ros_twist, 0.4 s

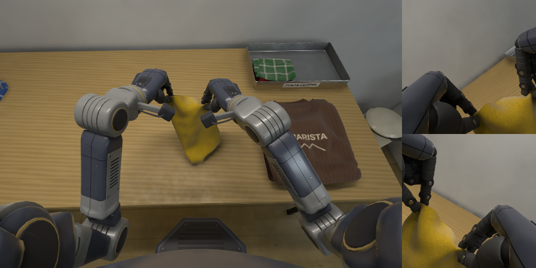R 465 -17 1023, 29 36 -88, 91 18 38, 0, tips 15 36 124, 22 51 126, 5 50 127, -13 47 122, -27 49 109. L 470 90 1049, 34 -23 -91, -91 18 -38, 0, tips 15 -38 125, 17 -52 126, 6 -45 63, -10 -43 56, -22 -41 51. Base. Head 0 60. Camera 99 0 1480, 50 0 -87, 0 -100 0

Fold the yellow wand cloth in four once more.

right_twist: {linear: {x: 0.082, y: 0.000, z: -0.037}, angular: {x: 0.01, y: 0.05, z: -0.01}}
right_gripper: {position: 0.000}
right_thumb: {thumb_x: 0.000, thumb_y: 0.000, thumb_z: 0.000}
right_index: {index_x: 0.000, index_y: 0.000, index_z: 0.000}
right_middle: {middle_x: 0.000, middle_y: 0.000, middle_z: 0.000}
right_ring: {ring_x: 0.000, ring_y: 0.000, ring_z: 0.000}
right_little: {little_x: 0.000, little_y: 0.000, little_z: 0.000}
left_twist: {linear: {x: 0.093, y: -0.002, z: -0.041}, angular: {x: 0.00, y: 0.05, z: 0.00}}
left_gripper: {position: 0.000}
left_thumb: {thumb_x: 0.000, thumb_y: 0.000, thumb_z: 0.000}
left_index: {index_x: 0.000, index_y: 0.000, index_z: 0.000}
left_middle: {middle_x: 0.000, middle_y: 0.000, middle_z: 0.000}
left_ring: {ring_x: 0.000, ring_y: 0.000, ring_z: 0.000}
left_little: {little_x: 0.000, little_y: 0.000, little_z: 0.000}
cmd_vel: {linear: {x: 0.000, y: 0.000}, angular: {z: 0.000}}
head: {pan: 0.00, tilt: 0.00}
